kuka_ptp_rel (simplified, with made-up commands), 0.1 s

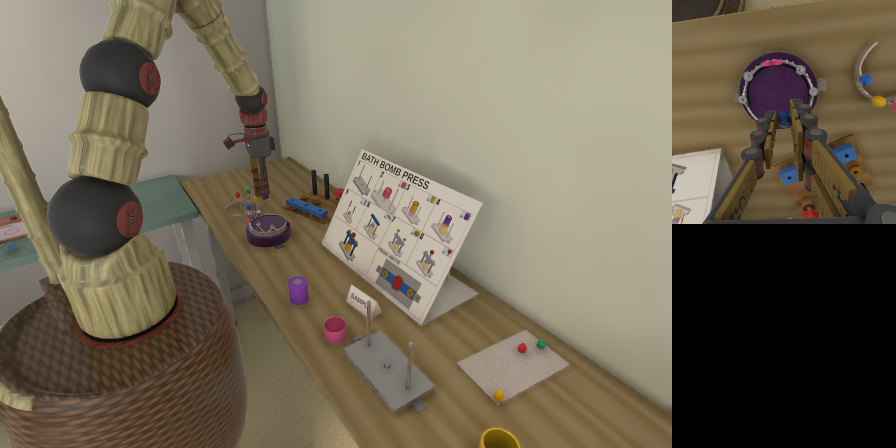R joints -32 36 0 104 0 39 50, 537 319 150, 0 0 -100, 30 95 0, 16. Torso joints 257. Base. Camera -83 -667 687, 59 64 -50, 72 -69 -3

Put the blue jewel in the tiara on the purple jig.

PTP_REL {A1 -0.86, A2 1.13, A3 0.15, A4 -1.24, A5 0.08, A6 -0.01, A7 -0.38}
GRIP(0.1)
